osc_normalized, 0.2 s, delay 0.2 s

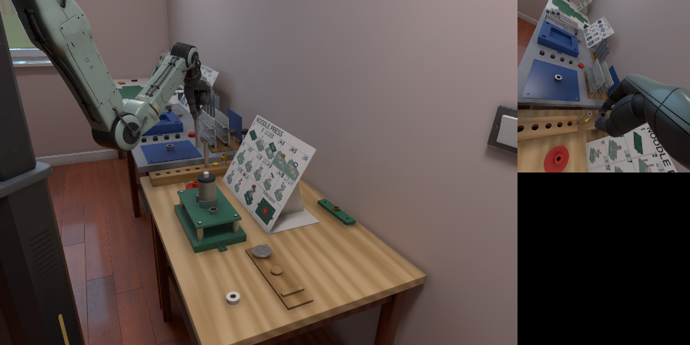R 667 -4 1044, 7 1 -100, 98 18 7, 2, tips 20 42 149, 22 72 150, 8 54 76, -13 50 68. Base. Camera -500 -677 1397, 86 31 -40, 35 -94 3

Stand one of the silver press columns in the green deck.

[-0.243, -0.159, 0.058, 0.003, -0.027, -0.021, 0.99, 0.000, 0.000, 0.000, 0.000, 0.000, 0.000, 0.000, 0.000, 0.000, 0.000, 0.000, 0.000, 0.000, 0.000, 0.000]
